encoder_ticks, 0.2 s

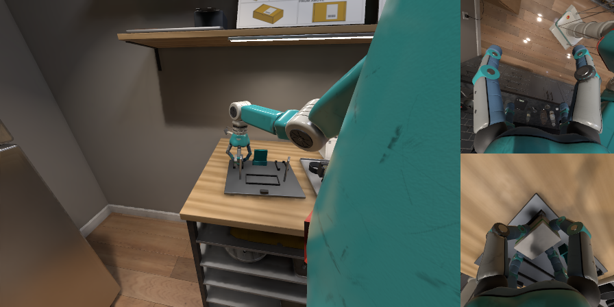R joints 23 38 10 57 31 -91 130, 435 -582 42, 1 0 -100, -86 -50 -1, 31, tips 0 -23 121, 33 0 123, 0 21 121, -33 0 122. L joints 157 90 -122 91 -52 115 -63, 324 425 627, 0 0 -100, 0 -100 0, 126, tips 0 73 123, 73 0 123, 0 -73 123, -73 0 123. Torso joints 665. Base. Head -55 28. Camera 128 -74 387, 51 -72 -47, -82 -57 0
2311,2482,2167,2702,2402,1015,3523,31,0,-23,121,33,0,123,0,21,121,-33,0,122,3836,3070,654,3082,1451,3359,1331,126,0,73,123,73,0,123,0,-73,123,-73,0,123,665,0,0,2048,1422,2368

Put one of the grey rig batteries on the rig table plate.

2315,2478,2165,2683,2398,1030,3517,16,0,4,103,-16,-1,88,0,-15,94,16,-1,88,3834,3066,654,3081,1453,3358,1332,126,0,73,123,73,0,123,0,-73,123,-73,0,123,665,0,0,2048,1422,2368
